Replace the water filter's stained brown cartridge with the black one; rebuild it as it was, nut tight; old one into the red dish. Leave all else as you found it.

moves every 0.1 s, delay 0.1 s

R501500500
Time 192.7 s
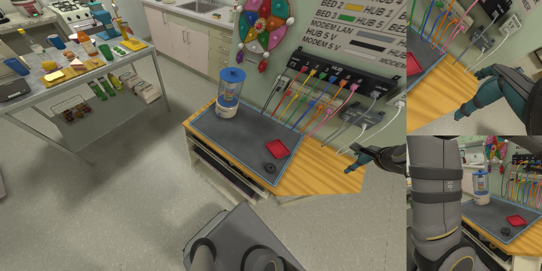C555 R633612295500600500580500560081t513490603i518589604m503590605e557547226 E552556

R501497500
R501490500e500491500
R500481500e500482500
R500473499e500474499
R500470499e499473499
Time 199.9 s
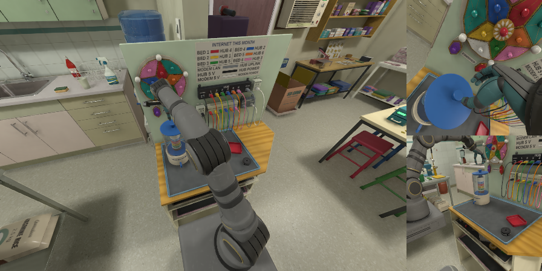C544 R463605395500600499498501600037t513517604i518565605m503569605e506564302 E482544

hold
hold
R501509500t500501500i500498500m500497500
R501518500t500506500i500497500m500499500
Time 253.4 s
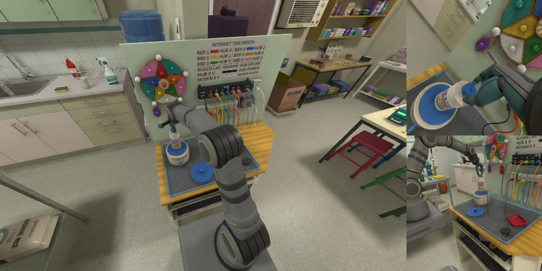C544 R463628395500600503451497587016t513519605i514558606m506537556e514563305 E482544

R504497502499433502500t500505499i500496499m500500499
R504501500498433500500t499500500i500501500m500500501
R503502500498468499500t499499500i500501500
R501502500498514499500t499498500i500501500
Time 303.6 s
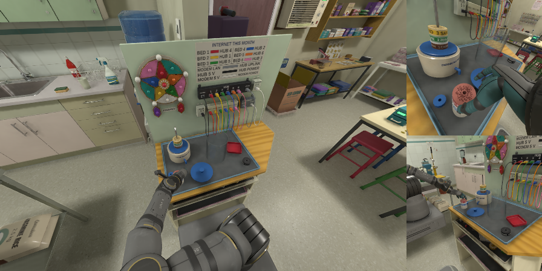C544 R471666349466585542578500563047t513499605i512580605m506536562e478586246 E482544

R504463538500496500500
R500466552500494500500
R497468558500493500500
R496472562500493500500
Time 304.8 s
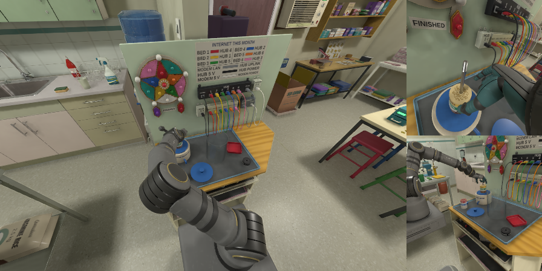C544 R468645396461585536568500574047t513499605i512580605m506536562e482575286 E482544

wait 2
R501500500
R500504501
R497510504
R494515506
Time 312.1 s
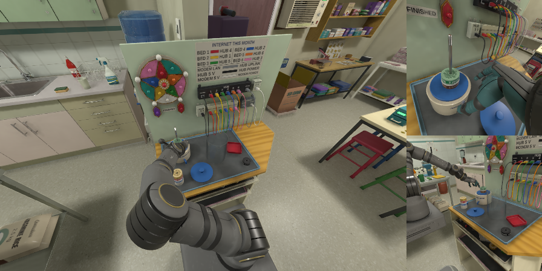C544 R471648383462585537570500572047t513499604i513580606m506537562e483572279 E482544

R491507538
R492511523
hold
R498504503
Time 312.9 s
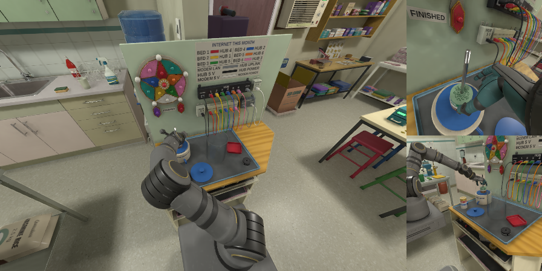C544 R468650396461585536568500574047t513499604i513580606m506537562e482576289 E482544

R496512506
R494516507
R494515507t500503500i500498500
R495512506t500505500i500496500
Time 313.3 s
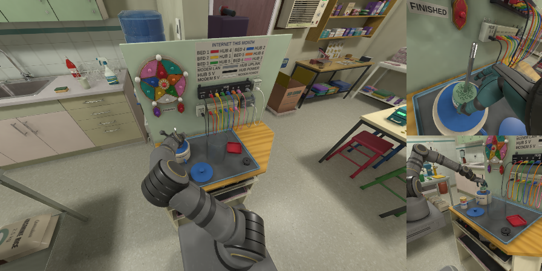C544 R466654398461585536568500574047t513499604i513579606m506537562e480580291 E482544

R496510505i500496500
R498507503t500505500i500496500
Rt500504500i500496500
Rt500504500i500496500
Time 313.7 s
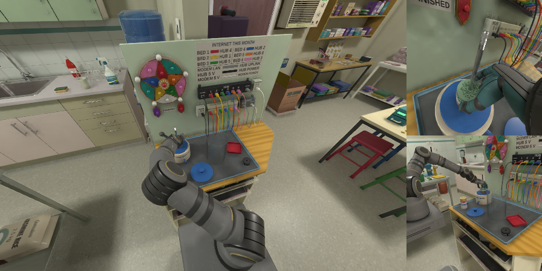C544 R465657399461585536568500574039t513504604i513575606m506537562e479582293 E482544

Rt500504500i500496500
Ri500496500
Rt500503500i500496500
Rt500501500i500498500
R501500500499500500500t500505500i500495500m500500499
Rt501510499i501490499m500500497
Rt501511499
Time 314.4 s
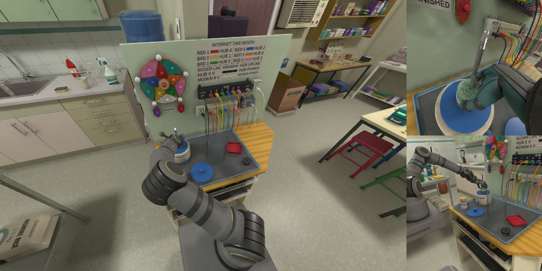C544 R465657399461585536568500574033t513508604i513570606m506537562e479582293 E482544

Rt501512499i501488499m500500497
Rm500500497
hold
R501497501m500500497
R501486501
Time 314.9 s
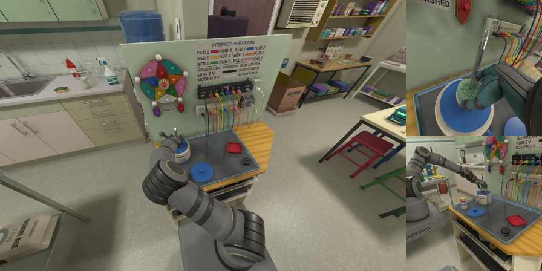C544 R465657399461585535568501574032t513509604i513569605m506537557e480582293 E482544

R501473501
R501458500m500500498
R500449500
R500443500
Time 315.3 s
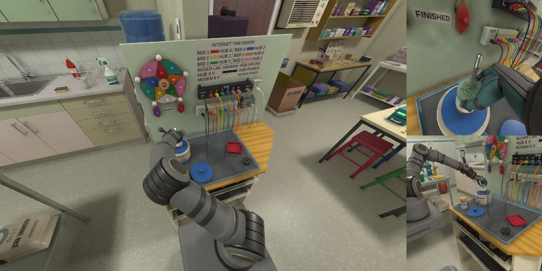C544 R465645399461585535568501574032t513509604i513569605m506537554e483576291 E482544

R501441501m500501498
R501442501
R501446500
R502457494
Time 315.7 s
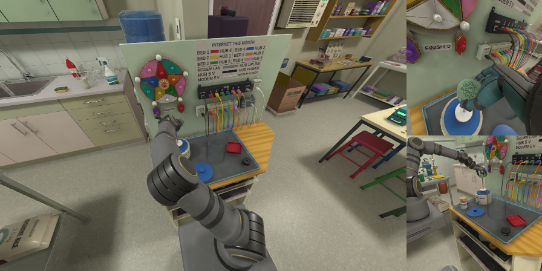C544 R465627399461585535568501574032t513509604i513569605m506538552e487570289 E482544

R502471487500501500500e511487486
R503491473500502500500e507488475
R504507460500503500500e504490465
R505522451500504500500e500494458
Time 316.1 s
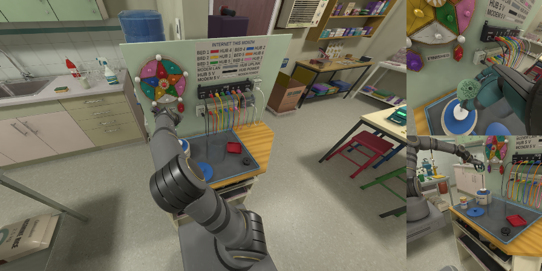C544 R466619393461585536569501573032t513509604i513569605m506538552e491566284 E482544

R505531447500505500500e497500455
R505537448500506500500
R505541449500506500500
R505543451500506500500
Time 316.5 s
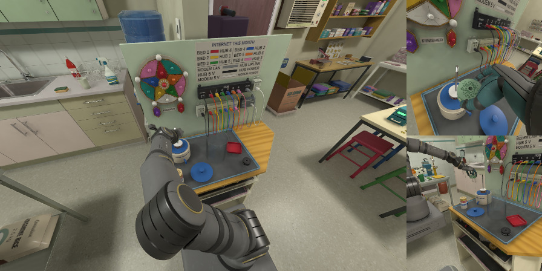C544 R467629375463585539573500569032t513509604i513569605m506538552e490565269 E482544

R505545453500506499500
R505547456499505499500
R505550460499504499500
R504551467499503500500
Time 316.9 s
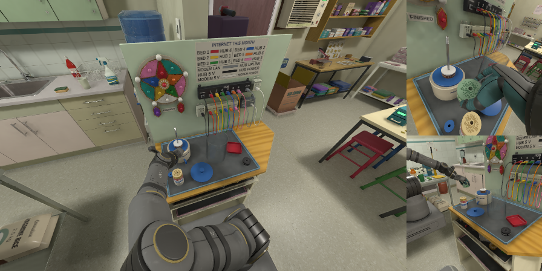C544 R468645359466585541577500564032t513509604i513569605m506538552e486571255 E482544

R503549475
R502539486
R502528494
R501516499
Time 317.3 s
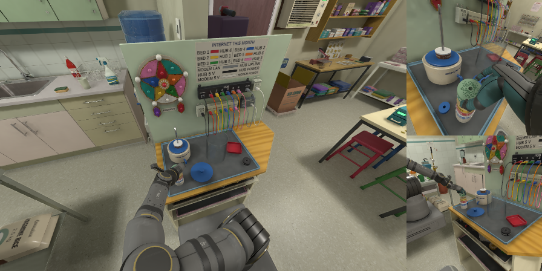C544 R469662350467585542578500562032t513509604i513569605m506538552e480581249 E482544

R501509501t500509499i500491499
R500504501t500503500i500497500
R501503501t500499500i500501500
Rt500499500i500501500
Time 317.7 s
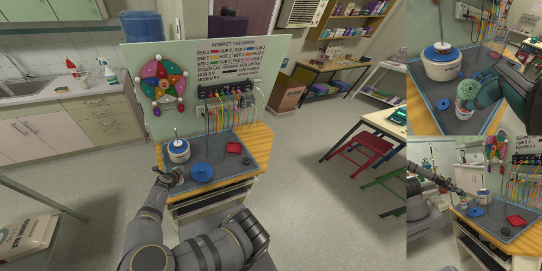C544 R468665350467585541578500562033t513508604i512570605m506538552e479582249 E482544

R501501501t500498500i500502500
Rt500498500i500502500
Rt500495500i500505500m500500502
Rm500499505
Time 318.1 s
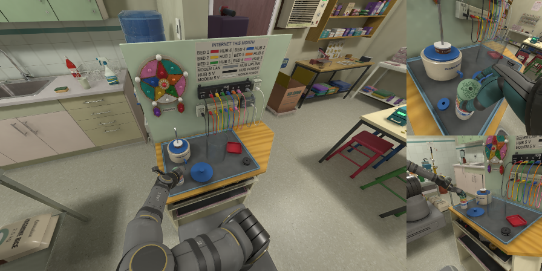C544 R468665350467585541578500562038t512505604i512573605m506538553e479583249 E482544

hold
R501499501t500498500i500502500m500500505
R503495499t500495500i500505500m500500505
R505490496
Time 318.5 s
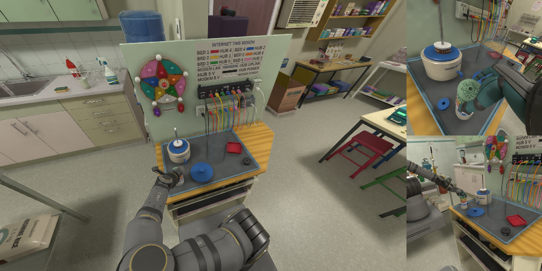C544 R468665350467585541578500562043t512501604i512577605m506537558e479583249 E482544

R506486494m499499503
R506485495
R506485505m500500501
R505484518500499500500
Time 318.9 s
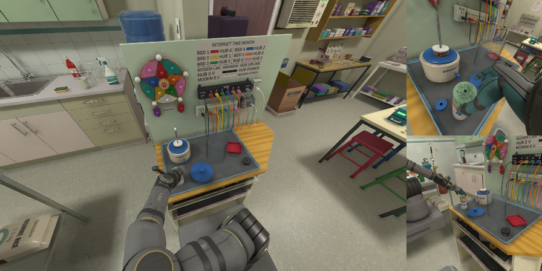C544 R470660348467585541578500562049t512497604i512581605m505536562e482579247 E482544

R504482535500497500500
R502480548500495500500
R502481557500494500500
R501483560500493500500
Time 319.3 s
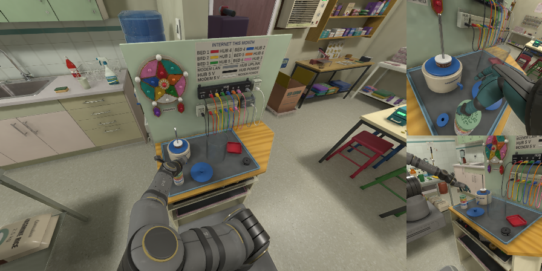C544 R471654360466585540576500565049t512497604i512581605m505537562e482575255 E482544

R500486562501493501500
R498490562501493501500
R495497561501494501500
R492504557500495500500
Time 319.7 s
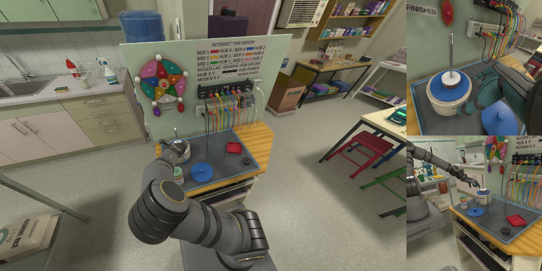C544 R471650384462585537570500572049t512497604i512581605m505537562e483572279 E482544

R491511544
R491514530
R494512515
R497507506
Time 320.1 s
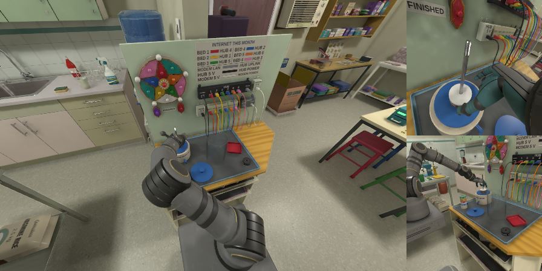C544 R468653396462585536568500573049t512497604i512581605m505537562e482576290 E482544

hold
hold
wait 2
R498506503
R495512506t500503500i500497500
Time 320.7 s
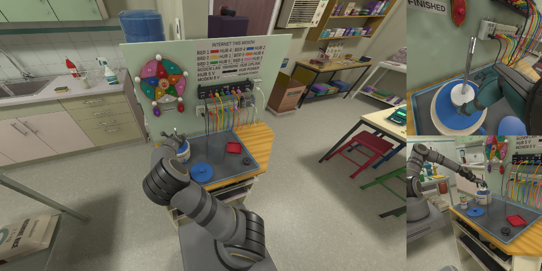C544 R468655397461585536568500573049t512497604i512581605m505537562e481578292 E482544

R493516507t500505500i500495500
R493515507t500505500i500495500
R497510504t500505500i500495500
R499504502t500505500i500495500
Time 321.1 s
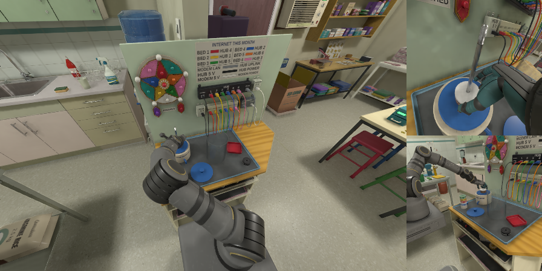C544 R465660399461585536568500573042t512502604i512576605m505537562e479583294 E482544

Rt500505500i500495500
Ri500495500
Rt500499500i500499500
Rt501503500i501495500m500500499
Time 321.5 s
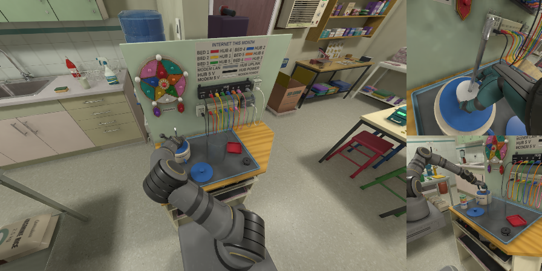C544 R465660399461585536568500573037t513505604i512572605m505537562e479583294 E482544

Rt501508500i501492500m500500497
Rt500508500
Rt500509500i500491500m500500497
Rm500500497
hold
Rm500500497
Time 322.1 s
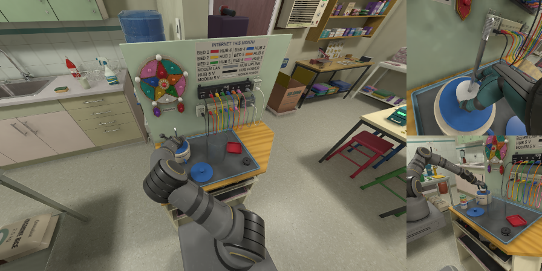C544 R465660399461585536568500573034t513507605i512571606m505537558e479583294 E482544

hold
R500498500
R500487500i501491499m500500498
R501473501
R501457500e516474495
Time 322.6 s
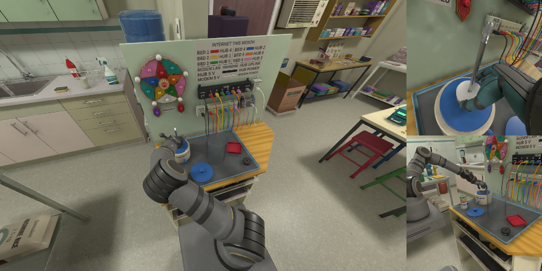C544 R465658399461585536568500573034t513507605i513570605m506537555e480582294 E482544

R501447500m500501498e520470493
R501441500e522471492
R501439501e521475491
R501440501e520478492
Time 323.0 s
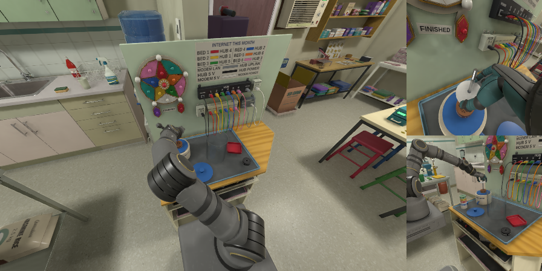C544 R465637399461585536568500573028t513512605i513566605m506538552e487571291 E482544

R501443500t500508499i500492499e518481492
R502455495t500507499i500493499
R502471492t499501500i499499501m500499510
Rt500502500i500499501
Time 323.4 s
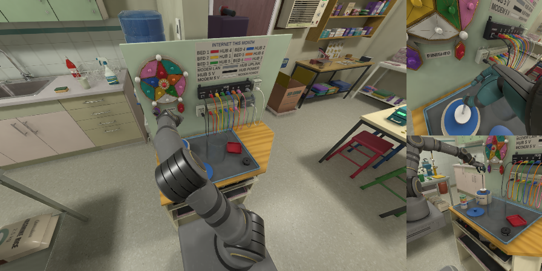C544 R465621398461585536568500573016t513519604i513558604m506537554e493565288 E482544

R501496497t500502501i500498501
Rt500504500i500496500
Rt500504500i500495500
Rt500505500i500495500
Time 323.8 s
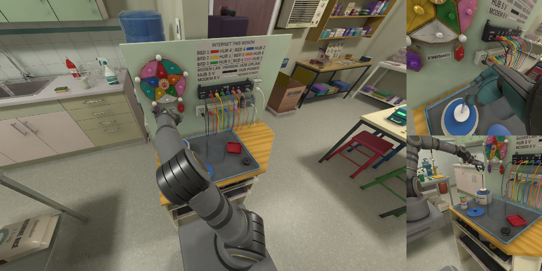C544 R465620397461585536568500574013t513521604i513556605m506537562e493565287 E482544

Ri500495500
Rt500504500i500495500
Rt500504500i501495500
Rt500504500i501495500
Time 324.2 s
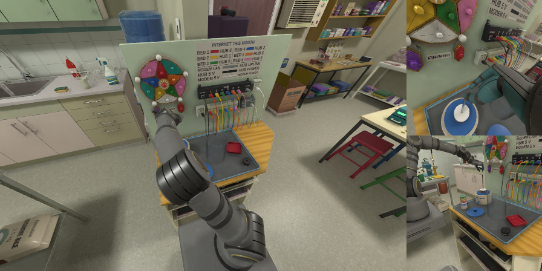C544 R465620397461585536568500573005t513526604i513550605m506537562e493565287 E482544

Rt500504500i501495500
Rt499504500i500495500
Rt499504500i500495499
R502502500t500496500i499508500
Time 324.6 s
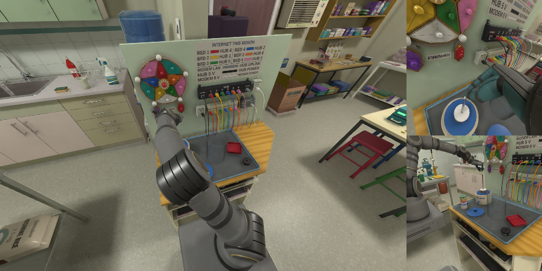C544 R465620397461585536568500573000t513530605i514545606m506537562e493565287 E482544

R505508498t500489500i499515500
R508519496t500484500i499520500
R511533494t500482500i499519500
R511544495t500481500i500519500
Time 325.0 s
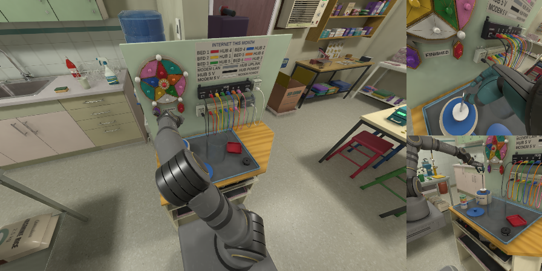C544 R467625395461585536568500573021t513517605i513563606m506537562e492565286 E482544

R509551496t500481500i500518500
R506554499
R502554502
R498548505
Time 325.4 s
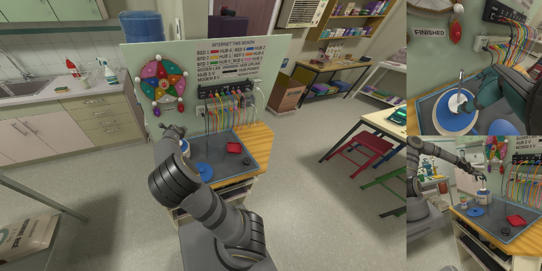C544 R469644395461585536568500573048t512498605i513580606m506537562e487571288 E482544

R496537506i500501500
R495524506
R497512504
hold
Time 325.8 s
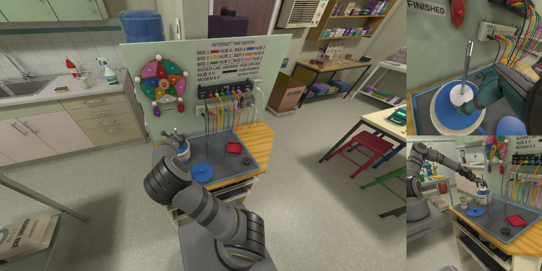C544 R468654396461585536568500573049t513497605i513581606m506537562e482577292 E482544

hold
R501499500
hold
R500503501
R497509504
R494514507t500504500i500496500
